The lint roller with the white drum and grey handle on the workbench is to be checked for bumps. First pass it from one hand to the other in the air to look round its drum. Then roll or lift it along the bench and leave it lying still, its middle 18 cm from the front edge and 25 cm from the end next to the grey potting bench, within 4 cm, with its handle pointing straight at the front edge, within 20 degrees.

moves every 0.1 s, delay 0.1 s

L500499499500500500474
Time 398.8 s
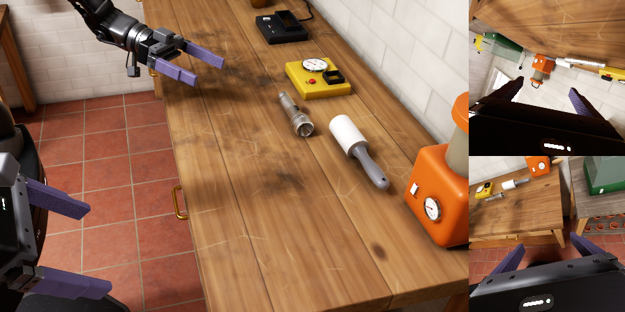C541 R452619341553578533539512409110e346548363 L483632472586519453545516588110e381549486

L506501498502501501500
L515503496506502503500
L525506493510503505500
L535508489513504507500
L541509489515504508500
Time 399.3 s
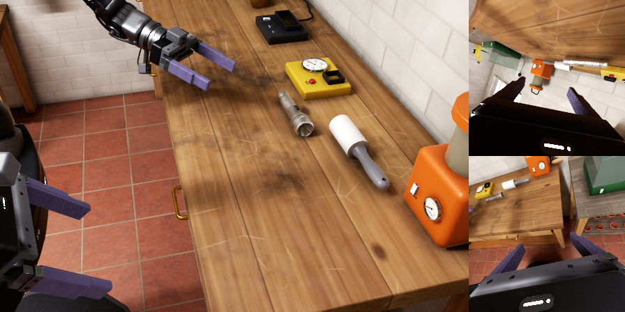C541 R452619341553578533539512409110e346548363 L491634469583528452548509587098e383550485

L543509489516505508500
R499499499 L544509489516505508500
L545509489516504508500
L546509490516504508500
L547509490516505508500
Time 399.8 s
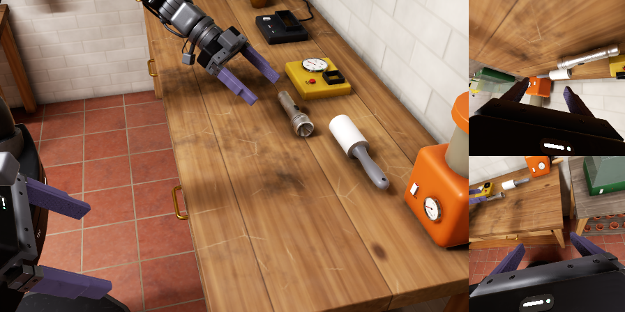C541 R452618341553578533539512409110e346548363 L516640463572554456557492582084e398553480

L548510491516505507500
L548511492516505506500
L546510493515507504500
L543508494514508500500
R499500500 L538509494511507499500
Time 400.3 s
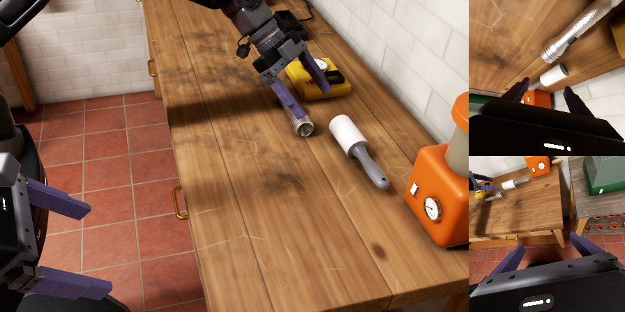C541 R452619341553578533539512409110e346548363 L542645459560572466568476570084e421566464

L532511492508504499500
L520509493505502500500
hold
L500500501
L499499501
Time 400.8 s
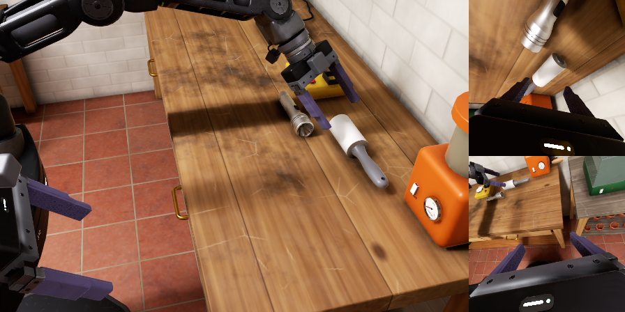C541 R452619341553578533539512409110e346548363 L554649456558576470572469562084e433583458

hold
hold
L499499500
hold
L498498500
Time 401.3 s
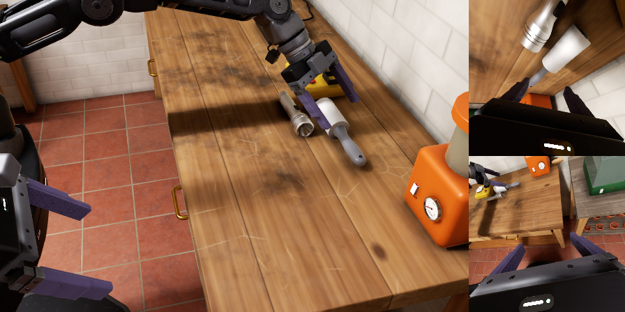C541 R452619341553578533539512409110e346548363 L554650456558576470572469563084e433583458

hold
hold
hold
L496501499505502500460
L494503497510504500460
L494505496513505501460
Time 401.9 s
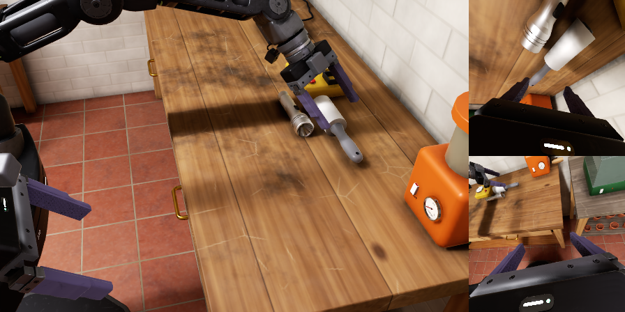C541 R452619341553578533539512409110e346548363 L553650456558577473573466559084e432581456

L494508497514506502500
L497509498515506501460
L499509500516506501463
L501510501516506502500
L502510502515506502500
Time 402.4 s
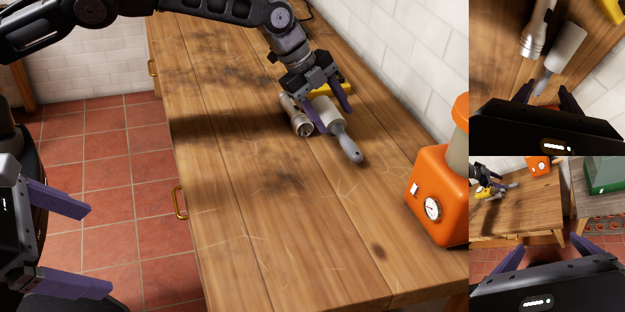C541 R452619341553578533539512409110e346548363 L552655454554584489580454539050e434583448

L503510503515506501500
L505510504514505501500
L507514503510503500500
L509518503505501500500
L508515503
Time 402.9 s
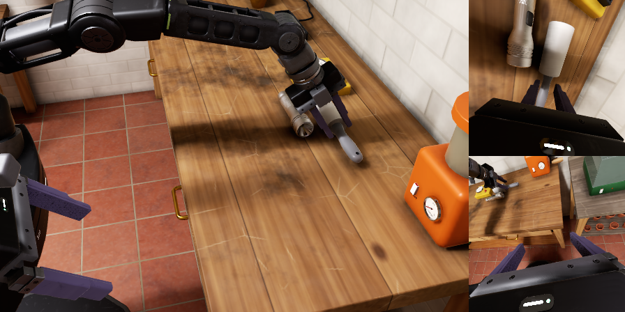C541 R452619341553578533539512409110e346548363 L555662456551586505583449520036e438594444

L506511502
L502505501
hold
hold
hold
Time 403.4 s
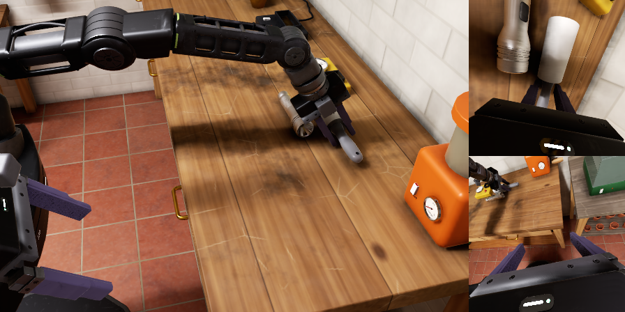C541 R452619341553578533539512409110e346548363 L558667457551586505584449520036e439599445

R499499500500500500480 L499499500500501500464
hold
L499499500
hold
hold
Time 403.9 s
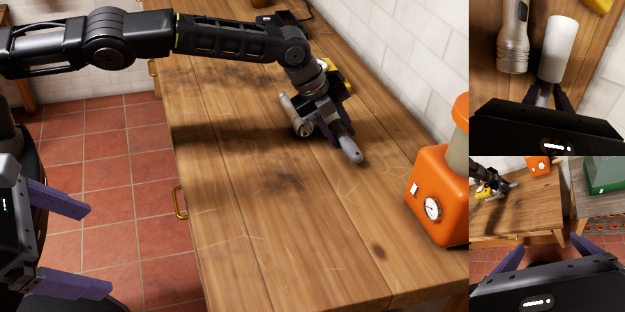C541 R452619341553578533539512409110e346548363 L558667457551586505584449519030e439599445

hold
hold
hold
hold
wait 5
R500500501
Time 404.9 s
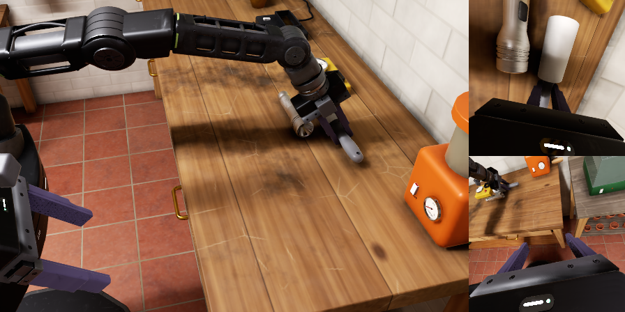C541 R452619341553578533539512409090e346548363 L558667457551586505584449520023e439599446

R504499507500499500500
R509499513501498501500 L499497500
R516498520501498502500 L499490499500501499500
R520498525501497503500 L500481497500503498500
R521499527501497502500 L501474492500508497500
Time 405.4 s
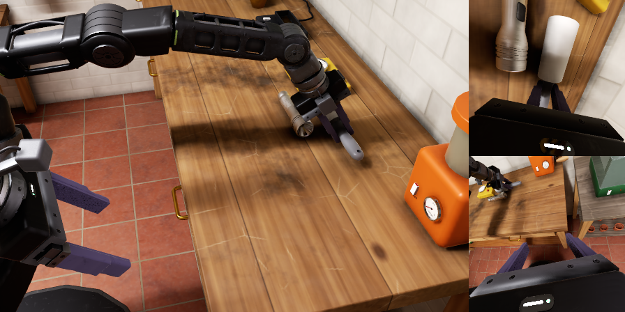C541 R459618349549580536542514411090e351545359 L558663456553585503583448518023e438596445

R521499527501497501500 L502471488500513496500
R520500528501497501500 L500472484500516496500
R520501528 L496476481500517496500
R520502528500498500500 L491479479500518497500
R519502528500498500500 L485481477500518497500
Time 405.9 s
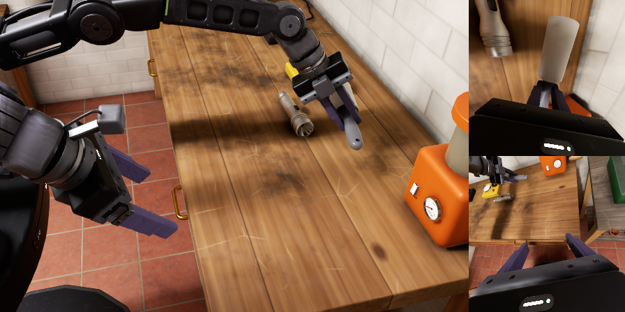C541 R470619363545581538546516413090e358541355 L558650448557581489581442496023e435587447

R519501529500498500500 L480485476499518498500e487474505
R519501529 L475487475500518499500
R519501529500498499500 L471489475500519499500
R519501529500498499500 L467490474500519499500
R519500529500498500500 L463491475500519500500
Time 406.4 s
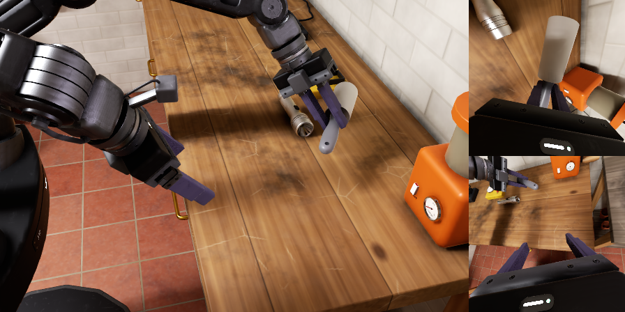C541 R481620379543581540549516414090e370538350 L546643434553579469573439469023e428572451

R519499529501498500500 L460492475500519501500
R519499529501497501500 L458494476500519501500
R518498528501497501500 L458494477500518500500
R518497526502497501500 L460494480500517500500
R516496524503497501500e531502492 L463494482500516500500
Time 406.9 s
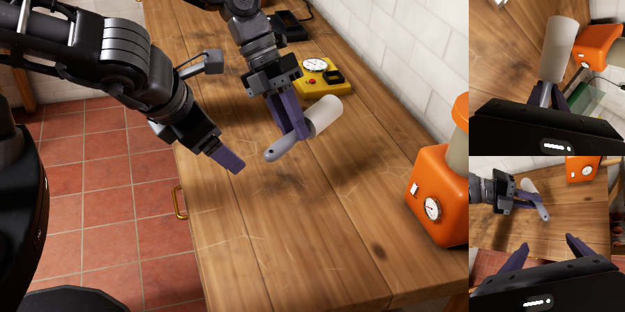C541 R493620396538581543554519418090e390537343 L522639419539578451555438444023e415558458

R514499521503497502500e524502505 L467493485500514500500
R511504518502498502500e519502514 L470491487500511500500
R507505513502499501500 L477492491500507500500
R502502505501499500500
L497498499500501501500
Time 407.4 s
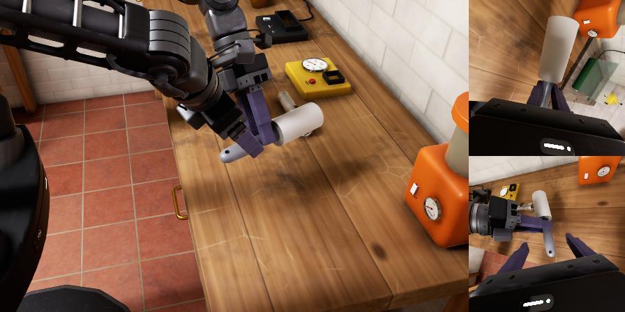C541 R498621405535581548556523420090e398538347 L509636413530578445544438436023e410554460

L499500500
hold
L499499501500500499500
hold
R497499500
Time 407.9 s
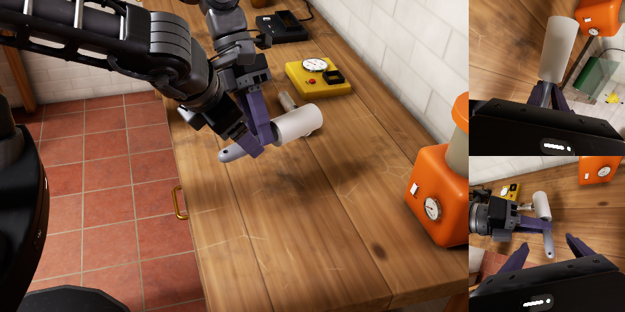C541 R498621404535581548556523420090e398538347 L509636413529578445544438435023e410554460

hold
hold
hold
R500515505500500499460
R502530511500500499460
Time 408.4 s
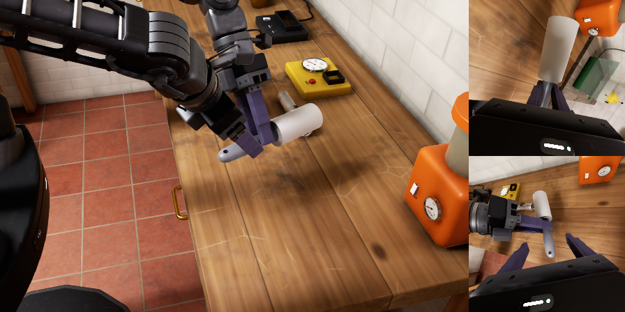C541 R498624405535581548556523421090e399538348 L509636413529578445544438435023e410554460

R502530510500501500460
R500523506
R498515503
R497510502500500500460
R498505501500500500460
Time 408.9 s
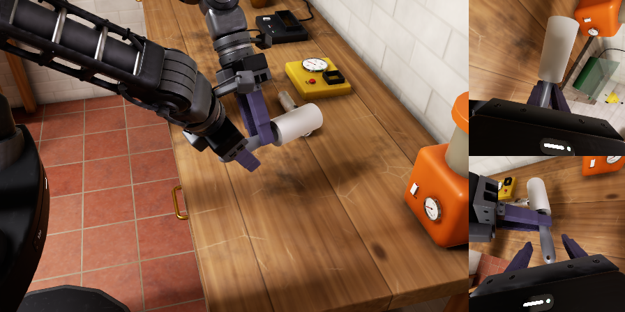C541 R499635409535581547555523420067e404539354 L509636413529578445544438435023e410554460

R498501500500500500460
R498499500500500500460
R499498500500500500460
R499499500500500500465
R499499500
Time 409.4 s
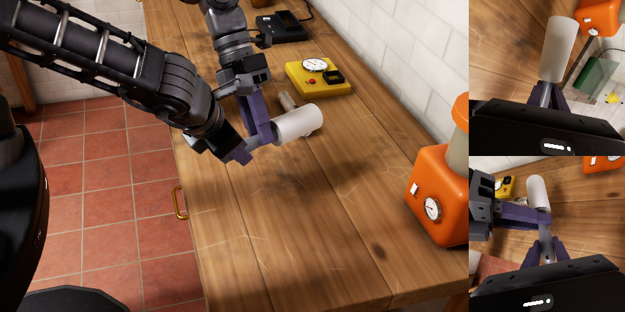C541 R498636409535581547555523420030e404539354 L509636413529578445544438435023e410554460

R499499500
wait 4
R500498501
hold
hold
hold
R499499500 L499500499500500500529
hold
hold
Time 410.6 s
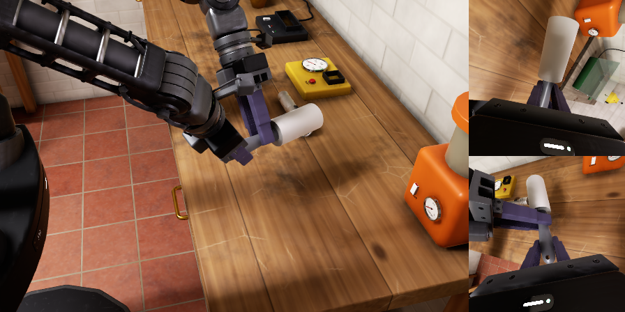C541 R499636409535581547555523420030e404539355 L509636413529578445545438435026e410554460

L499499500
hold
hold
hold
hold
L496495504
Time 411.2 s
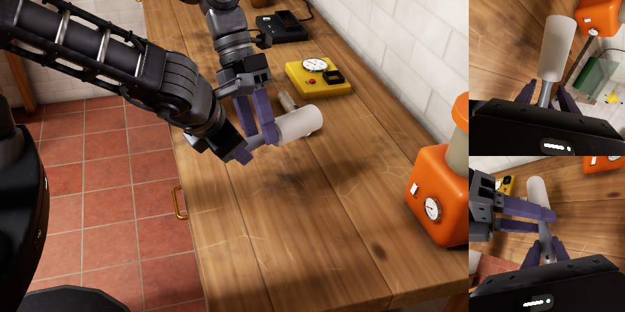C541 R499636409535581547555523420030e404539355 L509636413529578445545438435052e410554460

L491486511
R499500500500500499500 L485480519
R500503500499501499500 L479478526
R500508500497503499500 L475479530
R501514499496506498500 L473482532
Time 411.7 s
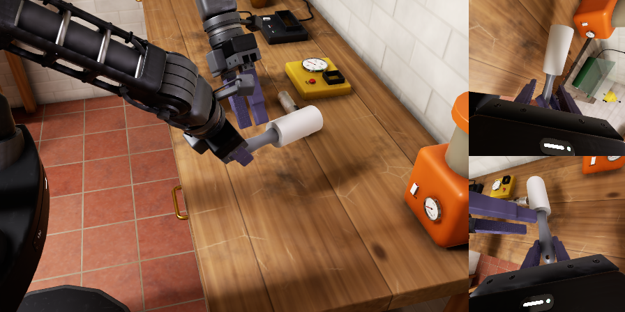C541 R499637409535581546555522419030e405539356 L503629421530578445545438436052e402550464

R501522499495508497500e501502517 L472485533
R499529500494511496500e501504523 L472488532
R498532498493513496500 L471490532
R499531497493513495500 L471491533
R502530496494511495500 L473493531
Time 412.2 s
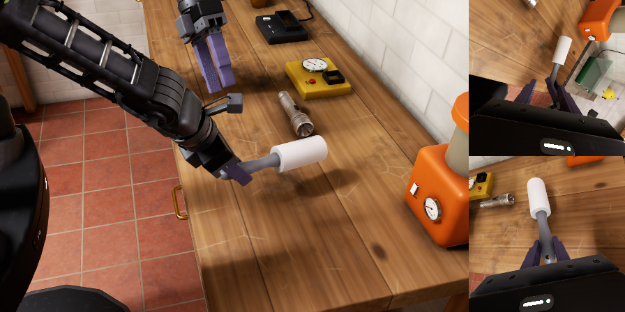C541 R499652409547584527538509408030e404542373 L487620441530578445544438436052e384544472

R504528497495508496500 L477495525
R504524497496505498500 L484497516
R503517498 L493498506
R502511499 L498499500
R501507498500500500500
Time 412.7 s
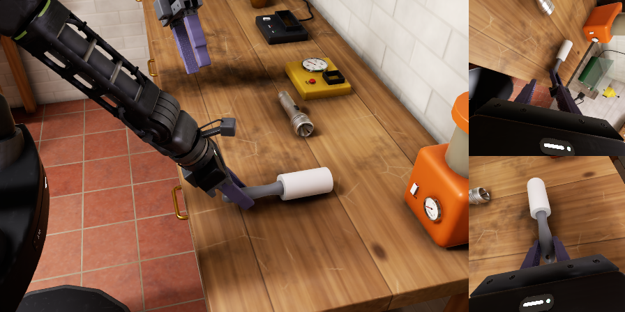C541 R501665408554583516528500404030e409547381 L478619451530578445544438436052e378543474

R500504499
hold
hold
hold
L499499499
hold
